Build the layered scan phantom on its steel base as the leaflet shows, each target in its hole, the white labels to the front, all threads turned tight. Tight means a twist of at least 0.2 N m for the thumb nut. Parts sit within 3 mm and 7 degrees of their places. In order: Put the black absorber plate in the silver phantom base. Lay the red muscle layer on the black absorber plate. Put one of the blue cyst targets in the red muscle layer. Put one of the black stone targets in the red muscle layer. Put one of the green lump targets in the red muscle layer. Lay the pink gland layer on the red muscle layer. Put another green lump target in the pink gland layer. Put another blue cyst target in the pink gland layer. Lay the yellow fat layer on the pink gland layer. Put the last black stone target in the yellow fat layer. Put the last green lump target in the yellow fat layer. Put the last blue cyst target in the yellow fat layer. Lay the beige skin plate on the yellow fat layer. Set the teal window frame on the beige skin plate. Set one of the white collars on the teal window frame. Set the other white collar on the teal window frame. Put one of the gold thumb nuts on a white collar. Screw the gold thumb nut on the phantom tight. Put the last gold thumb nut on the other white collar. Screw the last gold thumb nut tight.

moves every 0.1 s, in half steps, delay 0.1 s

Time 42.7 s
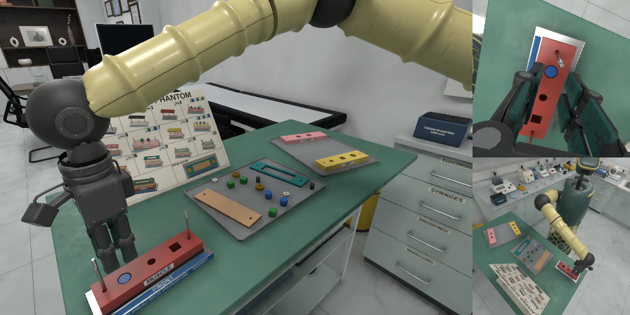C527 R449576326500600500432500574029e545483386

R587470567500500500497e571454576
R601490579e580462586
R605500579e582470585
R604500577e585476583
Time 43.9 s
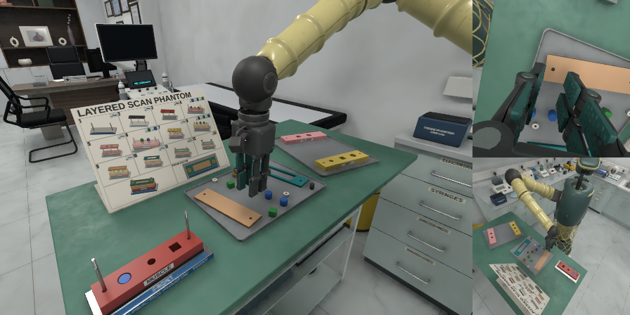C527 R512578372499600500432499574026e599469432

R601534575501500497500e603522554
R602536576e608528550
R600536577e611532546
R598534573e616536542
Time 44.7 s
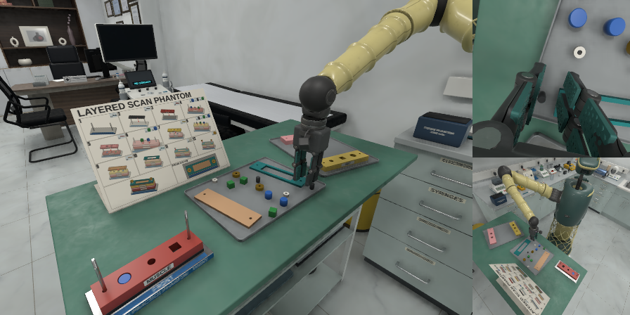C527 R552592402499600500432500574026e646482452

R532512525e540518507
R515506509
hold
R499500498
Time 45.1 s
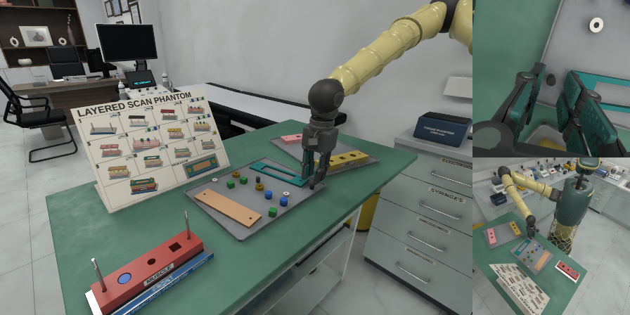C527 R558594407499600500432500574026e656486454

hold
R500506500
R501520502
R501528502
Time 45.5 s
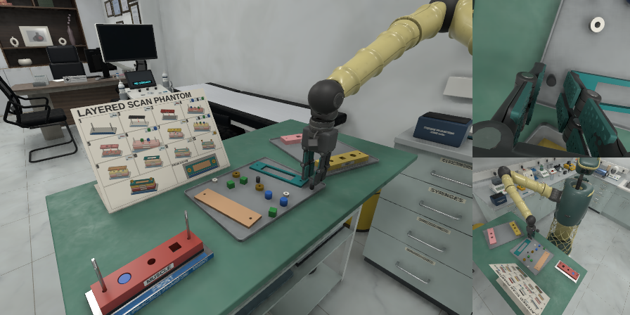C527 R558595407500600500432500574026e656486454

R502528499
R500520500
hold
hold
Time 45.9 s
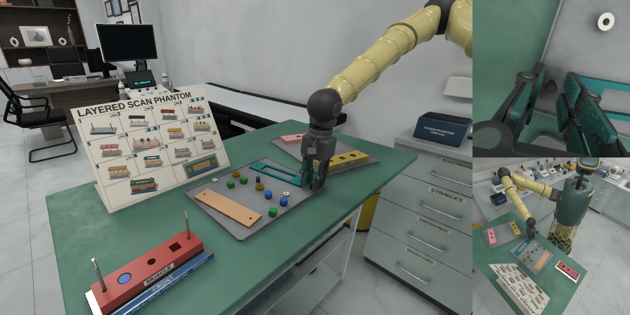C527 R558600407500600500432500574026e654488455

R501498497500500500474
hold
hold
hold
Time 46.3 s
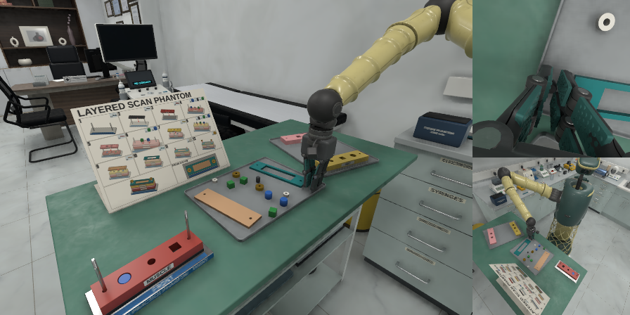C527 R558600407500600500432500574008e654488455

hold
hold
R497476499e507496497
R491454493e508482492
R462442471e463464483
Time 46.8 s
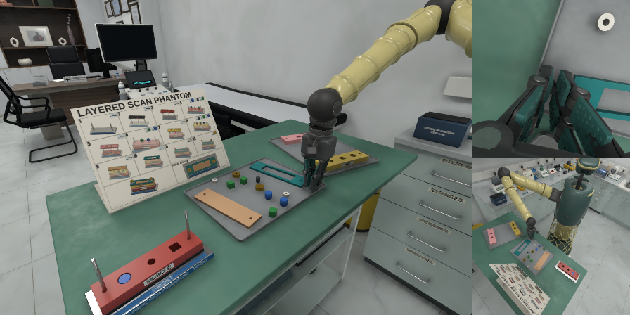C527 R558598407500600500432500574008e655487454

R429444445e414450476
R402454428e382446467
R396462423e373454462
R396464423e375460457
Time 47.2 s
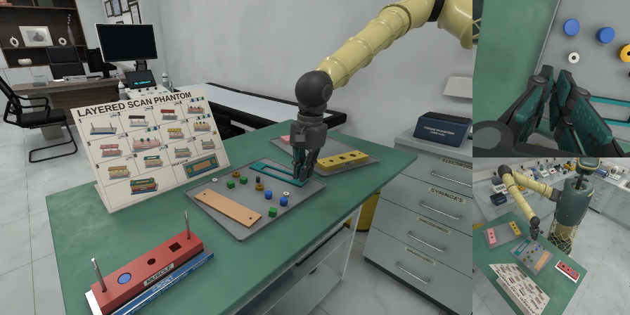C527 R545587397501600501432500574008e639478449

R395464421e382466452
R393464422e387474448
R392464420e390478445
R393464422e394482440
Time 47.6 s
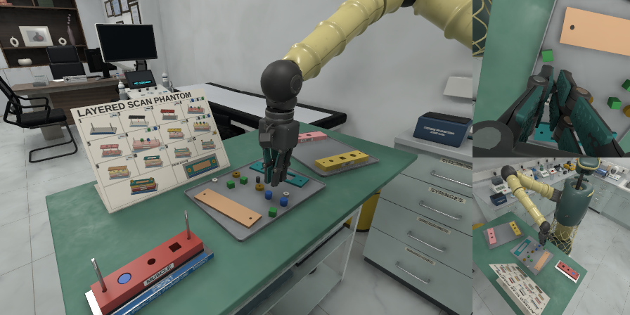C527 R522579381501600501432500574008e613470439

R394466423e400488438
R393466422e404494437
R392468420e407496433
R392476420e405502429
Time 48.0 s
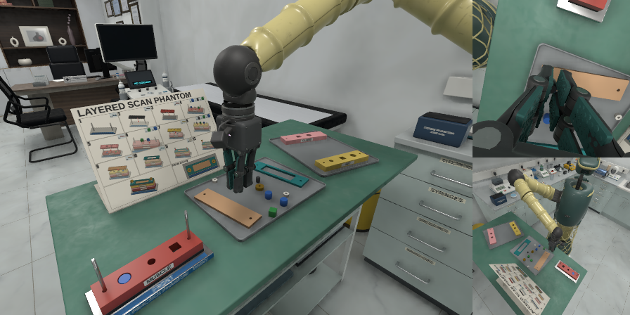C527 R499571364501600501432500574008e590467425

R390484420e405510425
R390492420e406518422
R393498422e410526421
R401506431e421528427
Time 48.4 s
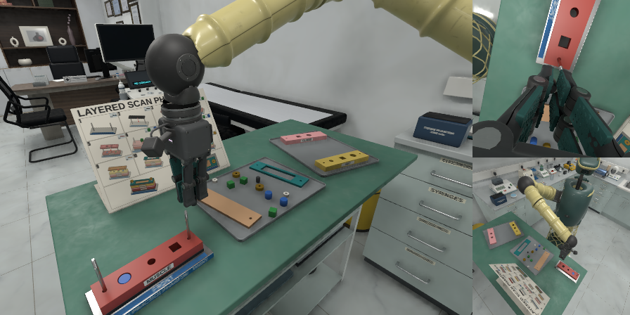C527 R476568347501600500432501574008e569469408

R419518443e432532437
R450538465e454532463
R479556487e473530488
R496564500e483530501
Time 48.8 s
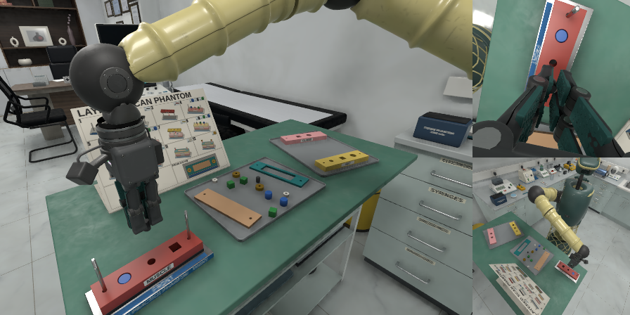C527 R459571334501600501432500574008e554476395

R500562504
R502554504
R500542500
R500522500
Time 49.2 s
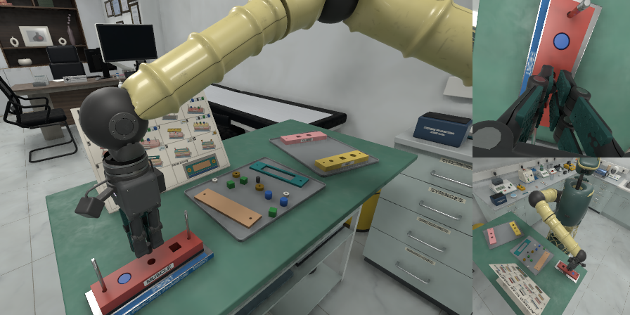C527 R458585334500600500432500574008e550481395

hold
hold
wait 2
R500502500
R500506500
